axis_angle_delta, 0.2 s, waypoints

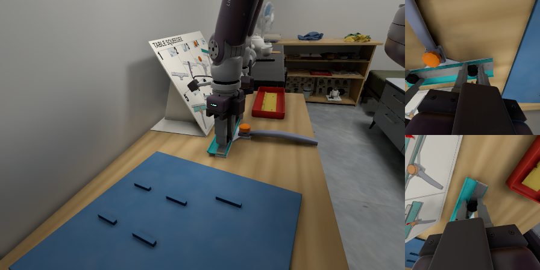R 457 -186 32, 0 0 -100, -73 -68 0, 24. L 435 -37 32, 1 0 -100, 21 98 0, 24. Base. Camera 261 425 314, 40 -78 -48, -90 -44 -4

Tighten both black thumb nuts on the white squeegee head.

right position: 0.0 0.0 0.0; rotation: 0.20 0.38 0.91 0.1; gripper: 3.9
left position: 0.0 -0.1 0.0; rotation: 0.61 0.76 -0.25 0.1; gripper: 3.9
base: 0.0 0.0 0.0
